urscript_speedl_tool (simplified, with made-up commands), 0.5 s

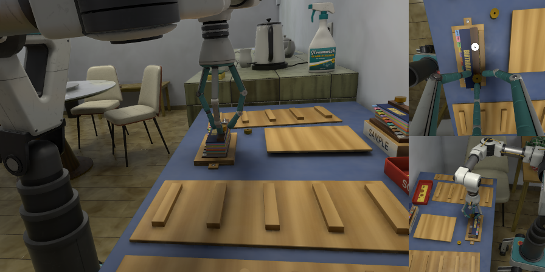R 25 206 675, 0 100 0, 74 0 -67, 30, tips 0 -22 200, 19 11 199, -19 11 199. Camera 1084, -3 32 95, 100 8 0

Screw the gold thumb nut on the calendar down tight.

speedl(in_tool([-0.001, -0.001, -0.001, 0.00, 0.00, -1.50]), a=5)
rq_move(230)
set_thumb([0.000, 0.014, 0.001])
set_index([-0.009, -0.005, 0.001])
set_middle([0.009, -0.004, -0.001])
